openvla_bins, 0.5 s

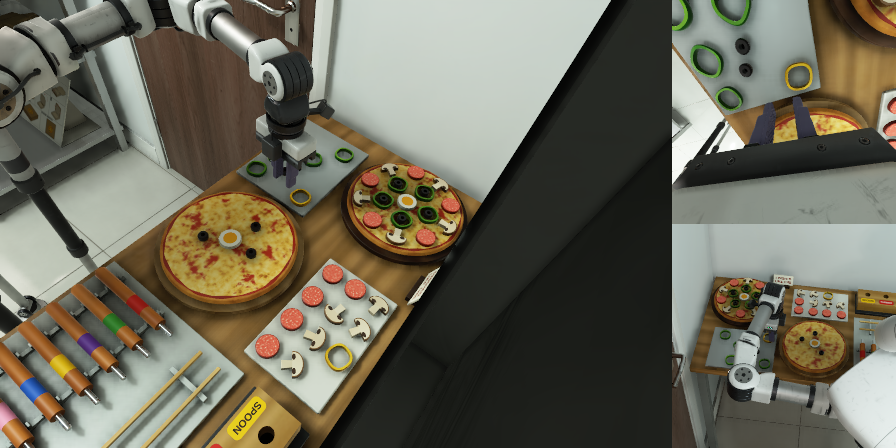R -103 -95 826, -12 61 78, 74 58 -34, 26. Base. Camera 674, 11 -61 -79

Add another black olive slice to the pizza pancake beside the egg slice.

142 93 182 128 128 128 60 128 128 128
